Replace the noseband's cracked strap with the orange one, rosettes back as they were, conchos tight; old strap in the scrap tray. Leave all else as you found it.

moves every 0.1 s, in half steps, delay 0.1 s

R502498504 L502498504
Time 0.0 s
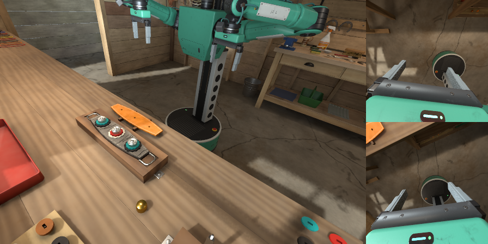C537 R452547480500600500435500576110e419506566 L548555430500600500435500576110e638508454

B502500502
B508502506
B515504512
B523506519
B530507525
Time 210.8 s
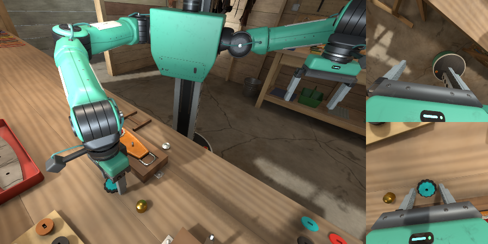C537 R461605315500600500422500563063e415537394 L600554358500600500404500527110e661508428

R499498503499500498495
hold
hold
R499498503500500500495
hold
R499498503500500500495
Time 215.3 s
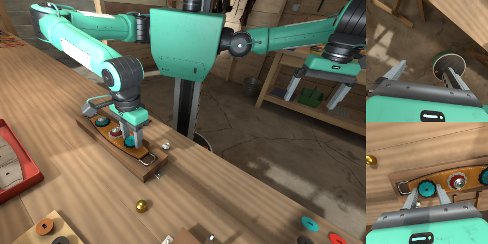C537 R469592342500600500422500563049e399526403 L600554358500600500404500527110e661508428

R499510503
R499510503
R499510503
R499508503
R499504503
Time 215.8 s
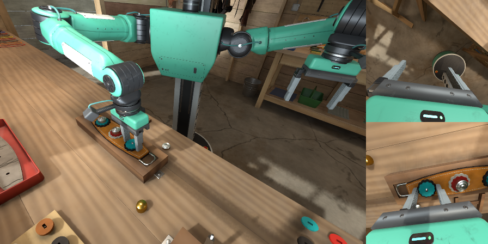C537 R469595342500600500422500563049e399527402 L600554358500600500404500527110e661508428

hold
hold
R498502501500500500515
hold
hold
hold
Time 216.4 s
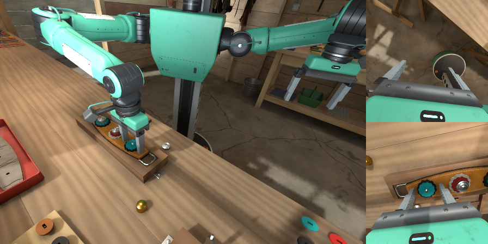C537 R468595342500600500422500563064e399528402 L600554358500600500404500527110e661508428

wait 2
R499492503
R499484503
R499472503e503480501
R502466504500498500477
R517468510500492500500
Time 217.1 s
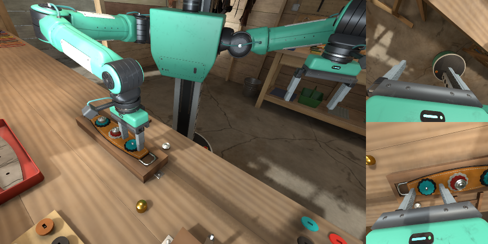C537 R468592342500600500422500562060e399526403 L600554358500600500404500527110e661508428

R536478517500484500500
R561484525500472500500
R580492533500464500500
R586508537500460500500
R579522535499460498500
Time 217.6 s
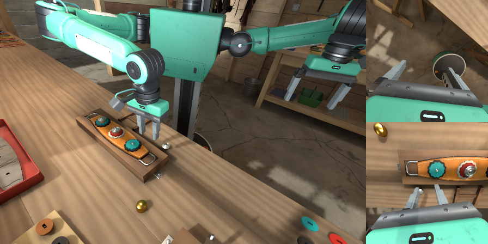C537 R483588348500600500410500543041e405523400 L600554358500600500404500527110e661508428

R557534525499460498500
R533542516500462500500
R515536509500468500500
R504524505499478498500
R500510504499488498500
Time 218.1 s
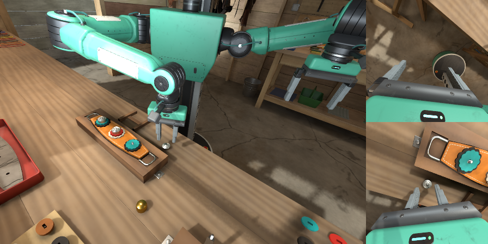C537 R494597352500600500401500512041e413528395 L600554358500600500404500527110e661508428

R497502503
hold
hold
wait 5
R499506503
R499514503
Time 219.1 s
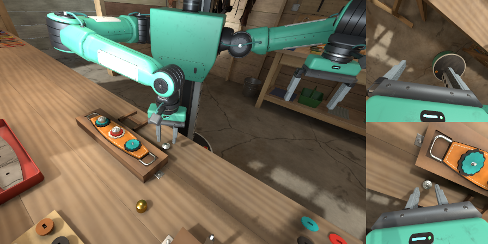C537 R494598352500600500400500508041e413529395 L600554358500600500404500527110e661508428

R499522503
R498524501
R499522503
R499516503
R499508503
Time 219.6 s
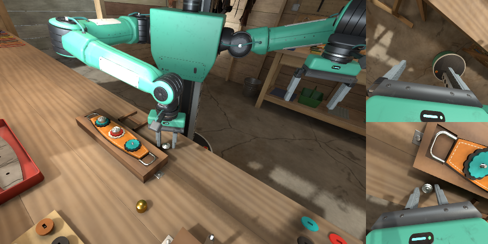C537 R494604352500600500400500508041e413532395 L600554358500600500404500527110e661508428

R499504503
R499502503
R499500503500500500460
hold
hold
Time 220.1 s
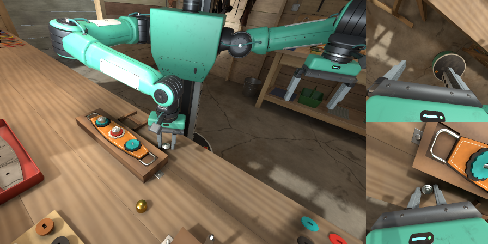C537 R494605352500600500400500508028e413533395 L600554358500600500404500527110e661508428

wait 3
R498488501
R498478501500498500500
R496464502500490500500
R495450502500482500500
R483426496500472500500
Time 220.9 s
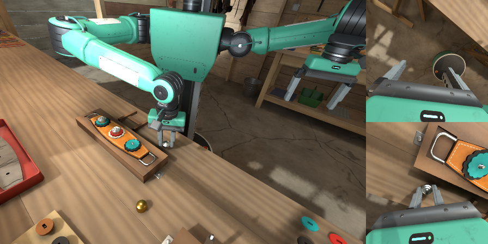C537 R494600352500600500400500504028e413530396 L600554358500600500404500527110e661508428

R466412487500462500500e481452513
R438424473500456500500
R415452461500456500500
R411480461500458500500
R424494466500458500500
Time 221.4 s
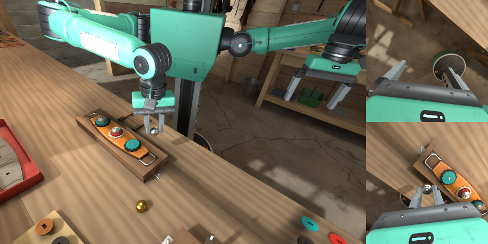C537 R482584347500600500404500472028e406523399 L600554358500600500404500527110e661508428

R446504478498466501500
R468506488498474501500
R485504496
R494500501500496500500
hold
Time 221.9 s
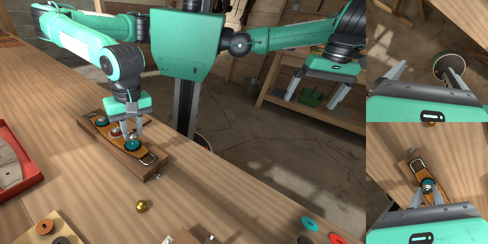C537 R470584341500600500415500447028e400524402 L600554358500600500404500527110e661508428

hold
hold
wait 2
R497508508500488500500
R494518511500478500500
R491522510500480500500
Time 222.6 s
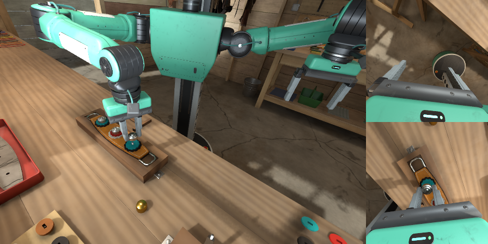C537 R469586341500600500418500442028e399525402 L600554358500600500404500527110e661508428

R492520508500486500500
R496516506
R500514504
R501510502
R499508503
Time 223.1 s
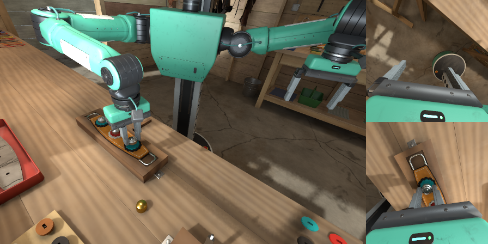C537 R468591342500600500423500436028e398528403 L600554358500600500404500527110e661508428

R499506503
hold
hold
hold
R499500503500548500500
R499500503500598500500
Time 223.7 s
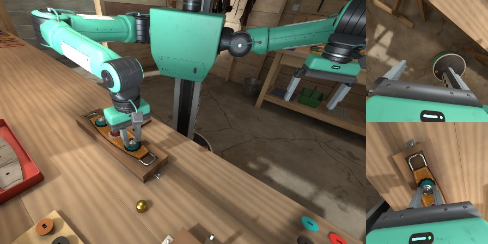C537 R468592342500600500423500436028e398529403 L600554358500600500404500527110e661508428

R499500503500622500500e504494498
R499500503500624500500
R499500503500622500500
R499500503500622500500e505490498
R497500503500622500500
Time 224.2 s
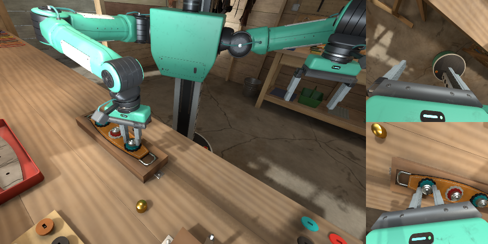C537 R468592342500600500405500532028e398527403 L600555358500600500404500527110e661508428

R497500503501624502500
R497500503501624502500
R497500503500622500500e507490497
R497500503500622500500
R495500504503624501500
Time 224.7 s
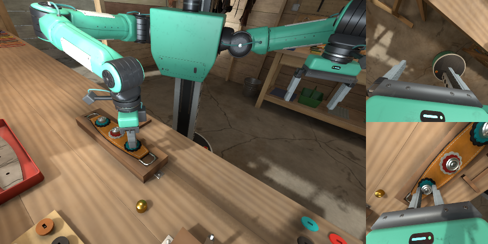C537 R469592342500600499487501599028e399524403 L600555358500600500404500527110e661508428

R496500506503624501500
R496500506501622502500e506486499
R496500506501622502500
R496500506503624501500
R497500508502622499500
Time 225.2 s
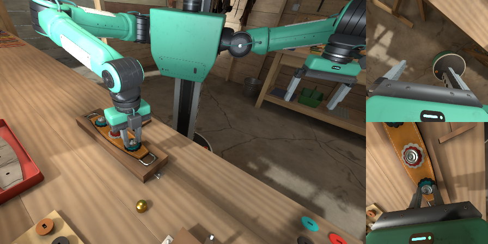C537 R469592342500600499584500554028e400521403 L600555358500600500404500527110e661508428

R497500508501622502500e508484499
R497500508503624501500
R499500507503624501500
R499500507503622501500
R499500507503622501500e513478499
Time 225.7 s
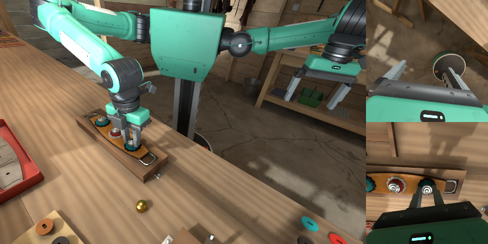C537 R468592342500600500579500438028e401516403 L600554358500600500404500527110e661508428

R499500507503622501500
R499500507503622501500
R499500507503622501500
R500500504503614501510
R500500504503574501507
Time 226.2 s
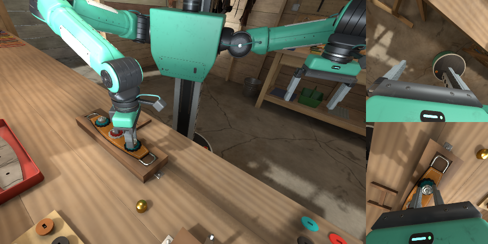C537 R468592342500600499480499402028e403510403 L600555358500600500404500527110e661508428

hold
R499496503500504500500
hold
hold
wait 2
R499498503500450500500
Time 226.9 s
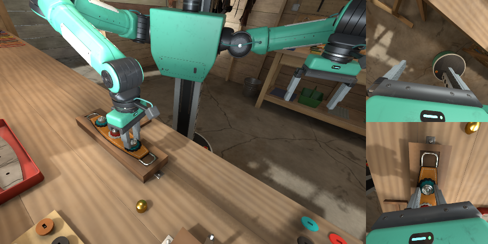C537 R468592342500600500459500409035e404509403 L600554358500600500404500527110e661508428

R499498503500400500500
R499500503499380498500
R499500503499378498500
R497498503500378500500e497518497
R499498503500376500500
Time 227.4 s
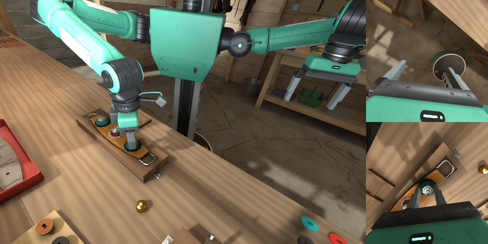C537 R468592342500600500536500407035e402514403 L600554358500600500404500527110e661508428

R499498503500376500500
R499498503499378498500
R498498501499378498500
R499498503500378500500e499514498
R499500503500378500500
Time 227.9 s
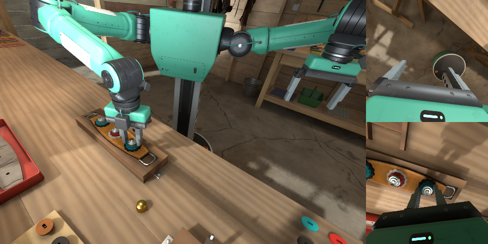C537 R468592342500600500600500492035e400519403 L600554358500600500404500527110e661508428

R499498503499378498500
R499498503499378498500
R499498503499376498500e501510497
R499498503500376500500
R498498501500378500500
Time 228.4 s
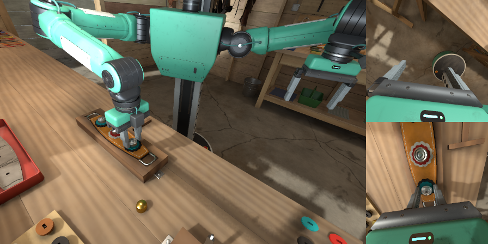C537 R468592343500600500550500587035e399522403 L600554358500600500404500527110e661508428

R499500503500378500500
R499498503499378498500
R499498503499378498500
R499498503500378500500e500508500
R499498503500376500500
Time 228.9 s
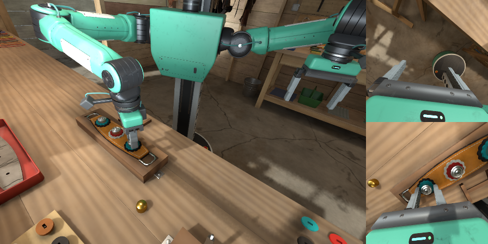C537 R468592342500600500444500583035e398526403 L600554358500600500404500527110e661508428

R499498503500378500500
R498498501500378500500
R498498501499378498500e503508497
R499498503499378498500
R499498503500386500465
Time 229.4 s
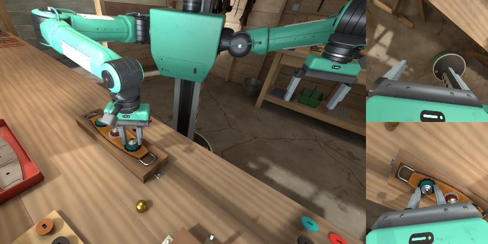C537 R468592342500600500403500474035e398528403 L600554358500600500404500527110e661508428

R500500504500426500500
R499498503500472500500
hold
hold
hold
R499498503500550500500
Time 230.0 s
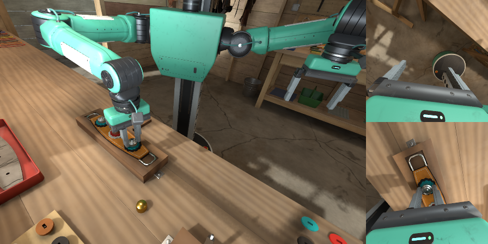C537 R468592342500600500423500436028e398529403 L600554358500600500404500527110e661508428

R499498503500600500500
R499498503500620500500e505490498
R499498503500622500500
R499498503500624500500
R499498503501622502500
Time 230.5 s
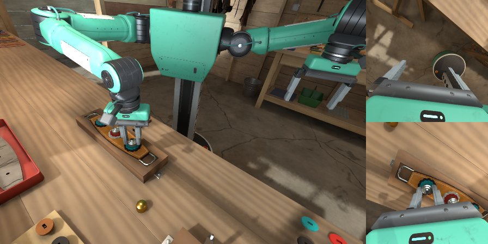C537 R468592342500600500400500510028e398527403 L600554358500600500404500527110e661508428

R497498503501622502500
R497498503501622502500e507490497
R497498503501624502500
R497498503501624502500
R497498503500622500500e507488497
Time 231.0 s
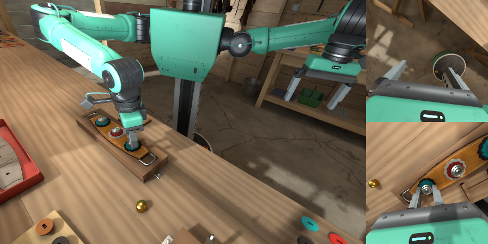C537 R469592342500600499476500597028e399525403 L600555358500600500404500527110e661508428

R495498504500622500500
R496498506500624500500
R496498506503624501500e506486499
R496498506503622501500
R496498506503622501500
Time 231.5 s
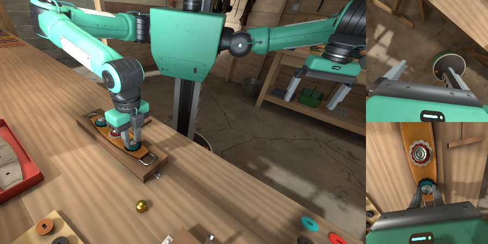C537 R469592342500600499570500572028e399522403 L600555358500600500404500527110e661508428

R496498506500624500500
R497498508500624500500
R497498508503622501500e510484498
R499498507503622501500
R499498507503622501500
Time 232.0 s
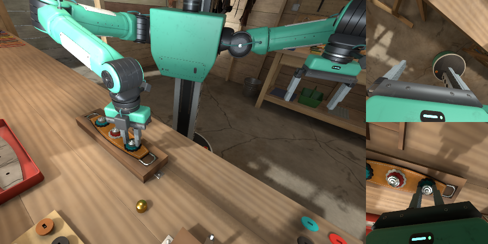C537 R468592342500600500595500468028e400518403 L600555358500600500404500527110e661508428

R499498507503622501500
R499498507503622501500
R499498507501622502500e514478498
R499498507503624501500
R500498504502616499510
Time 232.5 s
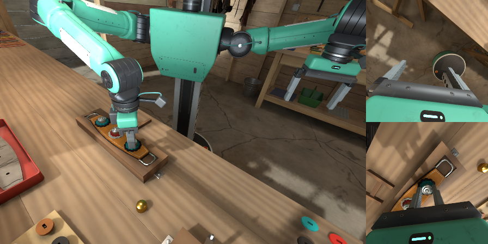C537 R468592342500600499513499401028e402513403 L599554358500600500404500527110e661508428

R500498504502574499507
hold
hold
R499500503500500500500
hold
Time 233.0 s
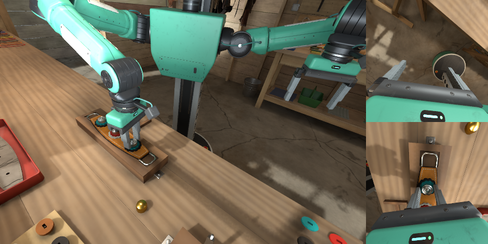C537 R468592342500600500459500409035e403510403 L600554358500600500404500527110e661508428

hold
hold
R499498503500450500500
R499498503500400500500
R497498503500378500500
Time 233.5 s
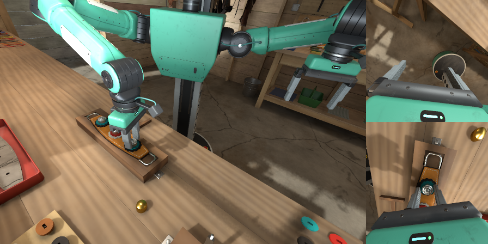C537 R468592343500600500482500402035e403511403 L600554358500600500404500527110e661508428

R496498502499378498500e497516497
R499498503499378498500
R499498503500378500500
R499498503500378500500
R499498503499378498500
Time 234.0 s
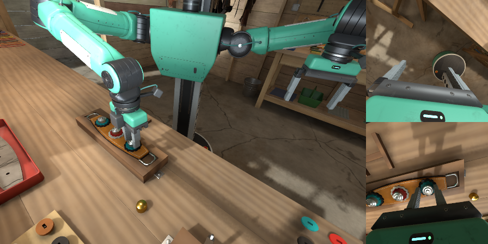C537 R468592343500600501580501440035e401516403 L600554358500600500404500527110e661508428

R499500503499376498500
R499498503499376498500
R498498501499378498500e501510497
R499498503500378500500
R499498503498378501500
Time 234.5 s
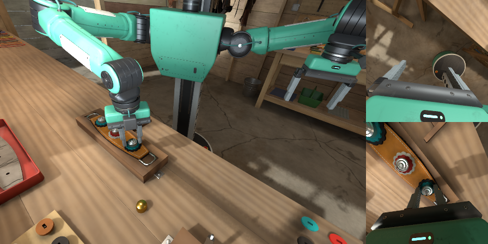C537 R468592342500600501588500547035e400521403 L600554358500600500404500527110e661508428

R499498503499378498500
R498498501499378498500
R499498503500376500500
R499498503500376500500
R499498503499378498500e501510497
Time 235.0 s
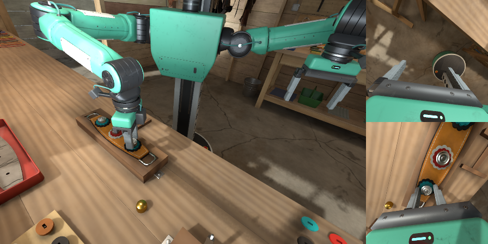C537 R468592342499600500496500600035e399524403 L600554358500600500404500527110e661508428

R499500503499378498500
R499498503500378500500
R499498503500378500500
R499498503500378500500
R499498503500378500500
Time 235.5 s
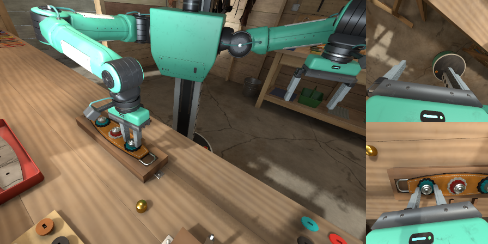C537 R468592342500600500408500540035e398527403 L600554358500600500404500527110e661508428

R499498503500378500500e502504499
R499498503499376498500
R499498503499384498465
R499498503500428500500
R501498502500472500500
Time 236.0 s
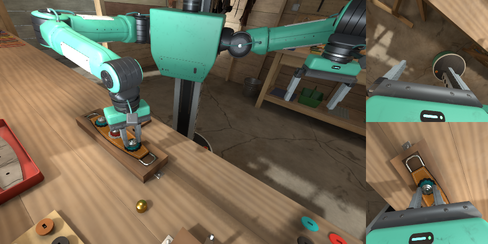C537 R468592342501600500420500439028e398529403 L600554358500600500404500527110e661508428

hold
hold
hold
R501498502500552500500
R501498502500602500500
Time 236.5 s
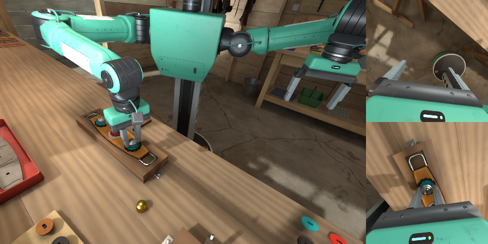C537 R468592342500600500422500438028e398529403 L599554358500600500404500527110e661508428

R501498502500622500500e505490498
R499498503500624500500
R499498503501624502500
R499498503501622502500
R498498501501622502500
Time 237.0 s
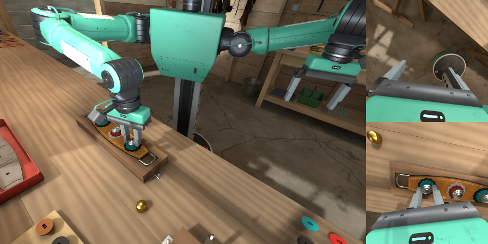C537 R469592342500600500409500542028e398527403 L600555358500600500404500527110e661508428

R496498502501624502500e507488497
R497498503501624502500
R497498503501624502500
R495498504501622502500
R495500504501622502500e504486500
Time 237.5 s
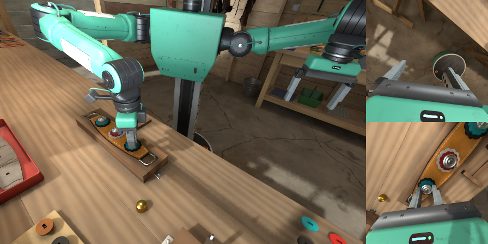C537 R469592342500600500499500600028e399525403 L600555358500600500404500527110e661508428

R495498504501624502500
R496498506501624502500
R496498506501624502500
R496500506501622502500
R497500508501622502500e508484499
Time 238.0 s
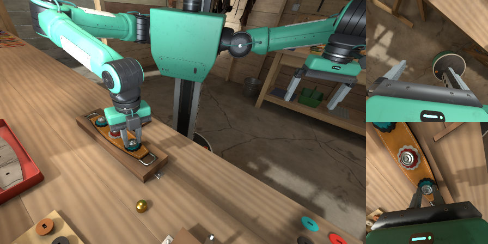C537 R469592342500600500590500544028e400522403 L600555358500600500404500527110e661508428

R497500508503622501500
R497500508503622501500
R499500507503622501500
R499500507501622502500
R499500507501622502500e511478500
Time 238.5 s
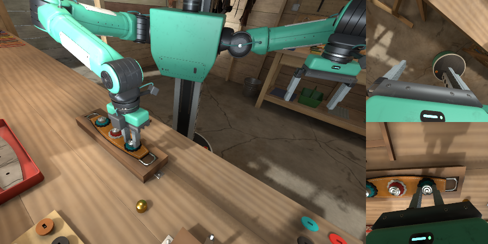C537 R468592342500600500579500439027e400518403 L599554358500600500404500527110e661508428

R499500507502624499500
R499500507502624499500
R501500506502622499500
R501500506503614501510
R500500504503574501508
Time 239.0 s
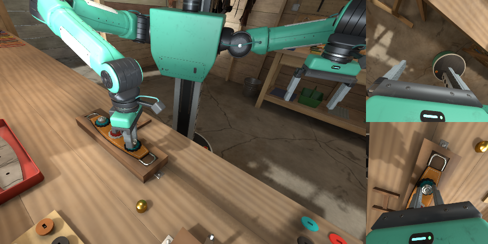C537 R468592342500600499479499402027e402512403 L599554358500600500404500527110e661508428

hold
R499498503
hold
hold
R499498503499456498500
R499498503499412498500
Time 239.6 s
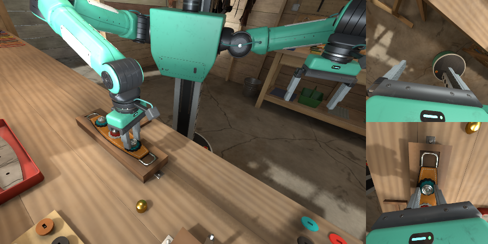C537 R468592342500600500462500408035e403512403 L600554358500600500404500527110e661508428

R499498503500394500500
R499498503500394500500e500516496
R499498503499392498500
R496498502499392498500
R497498503498394501500
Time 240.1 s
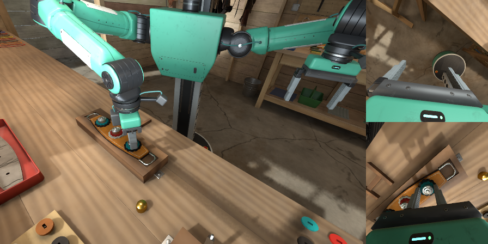C537 R468592342500600501554500416035e401516403 L600554358500600500404500527110e661508428

R499498503498394501500
R501498502500392500500
R499498503499392498500e499510498
R499500503499392498500
R499498503500394500500
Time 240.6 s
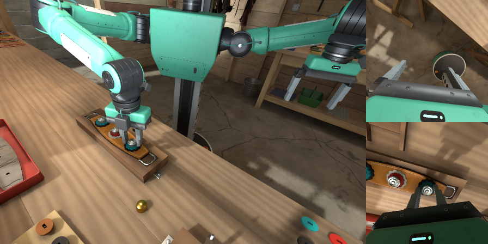C537 R468592342500600500600500498035e400519403 L600555358500600500404500527110e661508428

R499498503500392500500
R499498503500392500500
R499498503500394500500
R498498501499394498500
R498498501499392498500
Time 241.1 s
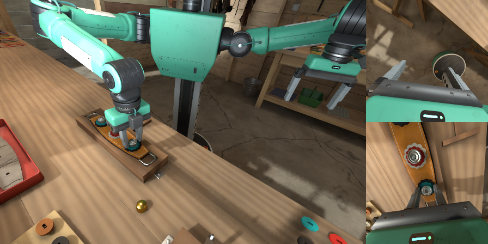C537 R468592342499600500565500576035e399523403 L600554358500600500404500527110e661508428

R499498503500400500500e503510497
R499498503500436500500
hold
R497500503500496500500
R499500503500500500465
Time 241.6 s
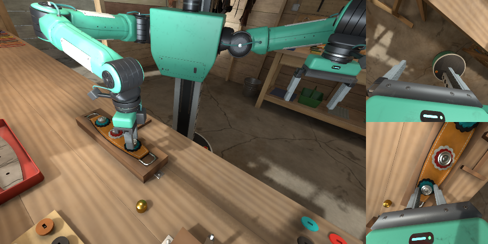C537 R468592342500600500503500600035e399525403 L600555358500600500404500527110e661508428

R499498503
hold
hold
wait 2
R500498504500550500500
R500498504500600500500e507492497
